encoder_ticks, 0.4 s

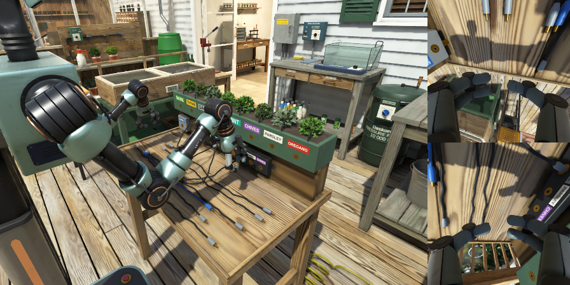R joints 24 -4 106 -13 -113 -28, 555 -254 132, 28 -15 -95, 90 38 21, 24, tips 0 -21 129, 12 20 131, -12 20 130. L joints 14 14 114 -3 -113 -3, 502 358 112, 25 29 -93, -97 3 -25, 24, tips 0 21 130, 12 -20 130, -12 -20 130. Torso joints 708. Base. Camera 13 -790 629, 55 69 -47, 77 -63 -3
2316,2003,3258,1896,766,1735,24,0,-21,129,12,20,131,-12,20,130,2206,2205,3347,2012,762,2015,24,0,21,130,12,-20,130,-12,-20,130,708,0,0,2048

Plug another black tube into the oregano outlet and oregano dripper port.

2279,2031,3270,1886,764,1899,24,0,-21,129,12,20,131,-12,20,130,2208,2204,3346,2011,762,2013,24,0,21,130,12,-20,130,-12,-21,130,708,0,0,2048
